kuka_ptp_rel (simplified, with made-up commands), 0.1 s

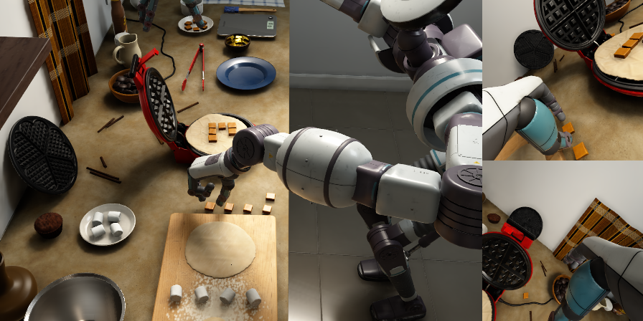R joints 144 35 -73 94 75 -97 55, 798 -95 313, 0 0 -100, 100 0 0, 119, tips 21 -14 152, 30 130 154, 6 130 155. L joints -12 115 47 116 83 -45 34, 726 294 39, 2 -1 -100, -94 35 -2, 13, tips 22 -34 153, 23 -81 155, 9 -54 93. Torso joints 291. Camera 727 1212 999, -6 -74 -67, -100 9 0

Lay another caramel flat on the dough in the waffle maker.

L: PTP_REL {A1 -0.34, A2 0.00, A3 -0.28, A4 0.22, A5 -0.74, A6 0.44, A7 0.53}
L: GRIP(12.8)
